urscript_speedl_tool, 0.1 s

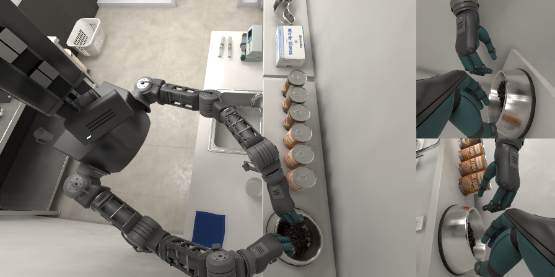R 167 691 -115, 58 75 -32, 67 -22 71, 34, tips 15 22 124, 21 72 125, 4 72 125, -12 72 121. L 222 689 11, 62 74 -27, 9 28 96, 33, tips 15 -22 124, 21 -71 125, 4 -71 125, -13 -72 121. Base. Camera 1281, -7 93 36, 100 7 0

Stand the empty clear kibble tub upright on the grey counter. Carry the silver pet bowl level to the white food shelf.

speedl(in_tool([0.054, -0.044, -0.165, 0.00, 0.00, 0.00]), a=5) # right
rq_move(164) # right
set_thumb([0.000, 0.000, 0.000]) # right
set_index([0.000, 0.000, 0.000]) # right
set_middle([0.000, 0.000, 0.000]) # right
set_ring([0.000, 0.000, 0.000]) # right
speedl(in_tool([0.068, 0.018, -0.172, 0.00, 0.00, 0.00]), a=5) # left
rq_move(166) # left
set_thumb([0.000, 0.000, 0.000]) # left
set_index([0.000, 0.000, 0.000]) # left
set_middle([0.000, 0.000, 0.000]) # left
set_ring([0.000, 0.000, 0.000]) # left
set_base([0.000, 0.000, 0.00])
